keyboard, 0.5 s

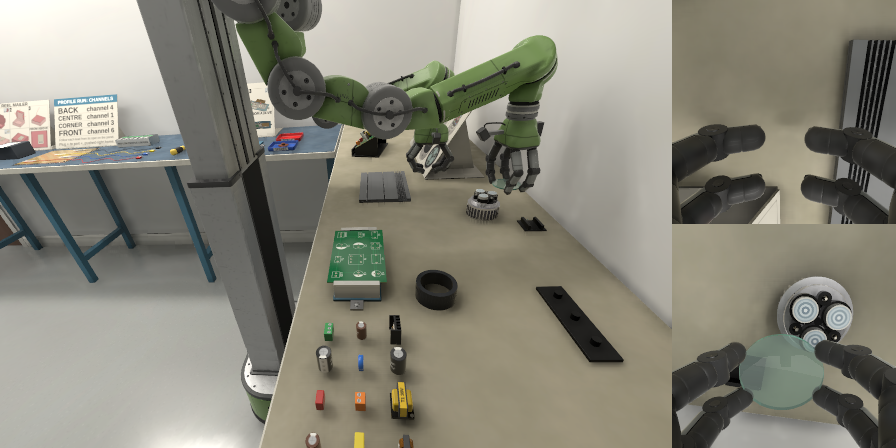R 384 314 674, 1 100 0, -11 0 99, 47, tips 19 -34 146, 18 29 146, -18 29 146, -18 -32 146. L 252 353 874, 0 100 0, -99 0 12, 24, tips 18 20 130, 18 -20 131, -18 -20 131, -18 20 131. Base. Camera 413, -4 51 86, 100 8 0

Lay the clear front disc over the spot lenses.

R> a27 r2 w23 x15
